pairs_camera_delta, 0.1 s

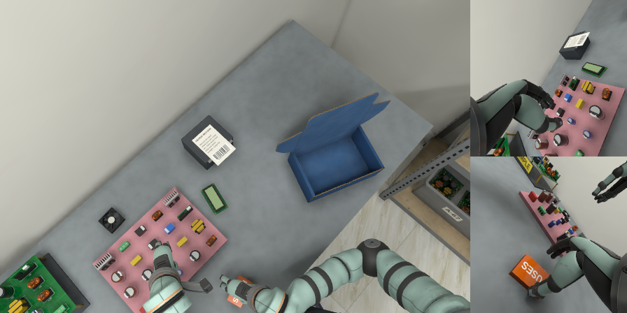R 7 364 982, 1 34 94, -87 -46 17, 67, tips 12 -1 105, 18 79 105, 4 79 105. L -157 252 881, 1 34 94, 43 85 -31, 29, tips 12 -19 104, 17 -60 105, 4 -61 105. Base. Camera 1096, 0 -33 -94

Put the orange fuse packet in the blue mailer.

R: position x=+1 y=+1 z=+5 rotation rx=+0.0 ry=-0.1 rz=-0.2 grip=+1 thumb thumb_x=+0 thumb_y=+1 thumb_z=+0 middle middle_x=+0 middle_y=-1 middle_z=+0 | L: position x=+0 y=+0 z=+0 grip=+1 thumb thumb_x=+0 thumb_y=+1 thumb_z=+0 index index_x=+0 index_y=+0 index_z=+0 middle middle_x=+0 middle_y=-1 middle_z=+0
